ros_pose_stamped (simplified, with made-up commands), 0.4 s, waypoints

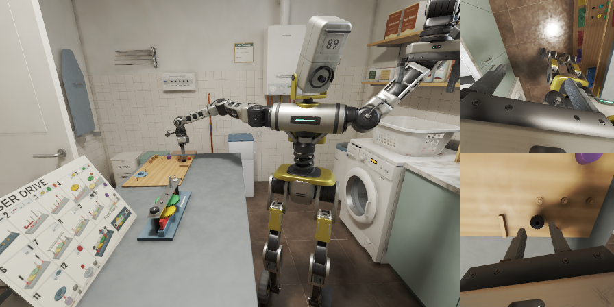R -39 -738 64, 0 1 -100, -80 -60 0, 42. L 229 332 465, 0 0 -100, 0 -100 0, 110. Base. Camera 1071 85 507, -87 -39 -32, -40 92 -3
right_pose: {position: {x: -0.0392, y: -0.7375, z: 0.0639}, orientation: {x: -0.895, y: 0.447, z: 0.002, w: 0.003}}
right_gripper: {position: 0.0420}
left_pose: {position: {x: 0.2289, y: 0.3322, z: 0.4654}, orientation: {x: -1.000, y: -0.001, z: -0.001, w: 0.000}}
left_gripper: {position: 0.1100}
base: {forward: 0.0000, left: 0.0000, turn_left: 0.000}

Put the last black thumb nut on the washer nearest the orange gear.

right_pose: {position: {x: -0.0389, y: -0.7363, z: 0.0246}, orientation: {x: -0.894, y: 0.448, z: 0.003, w: 0.002}}
left_pose: {position: {x: 0.2288, y: 0.3324, z: 0.4655}, orientation: {x: -1.000, y: -0.001, z: -0.001, w: 0.000}}
